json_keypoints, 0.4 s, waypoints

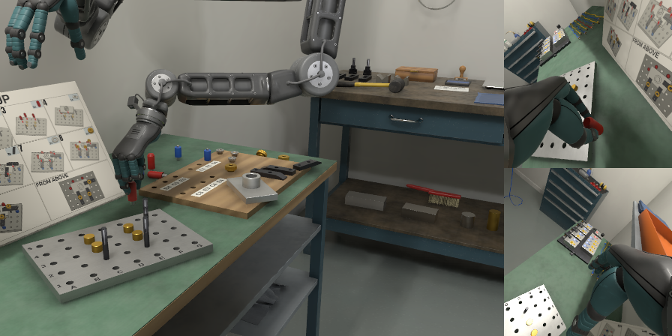R 634 -48 370, 0 0 -100, 100 0 0, 96, tips 15 -12 123, 21 106 124, 4 106 125, -13 107 122. L 433 -63 74, -1 1 -100, -100 8 1, 7, tips 15 -30 124, 16 -60 126, 7 -44 63, -10 -42 56. Base. Camera 1303 565 471, -88 -35 -32, -38 93 1
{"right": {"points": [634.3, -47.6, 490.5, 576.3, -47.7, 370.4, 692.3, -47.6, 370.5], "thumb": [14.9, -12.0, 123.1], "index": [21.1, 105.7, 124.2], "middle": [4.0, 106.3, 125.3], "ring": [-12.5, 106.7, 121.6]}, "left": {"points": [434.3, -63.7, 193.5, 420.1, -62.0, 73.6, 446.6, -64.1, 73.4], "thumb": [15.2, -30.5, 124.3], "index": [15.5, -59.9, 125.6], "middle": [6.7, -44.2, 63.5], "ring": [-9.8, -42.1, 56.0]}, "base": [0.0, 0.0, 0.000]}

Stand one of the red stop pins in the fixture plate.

{"right": {"points": [634.4, -47.6, 490.5, 576.4, -47.7, 370.5, 692.4, -47.6, 370.5]}, "left": {"points": [505.1, -46.1, 192.2, 494.5, -44.7, 72.2, 514.4, -46.4, 72.1], "thumb": [16.2, -44.2, 120.5], "index": [17.4, -46.1, 120.8], "middle": [6.6, -44.2, 63.3]}}
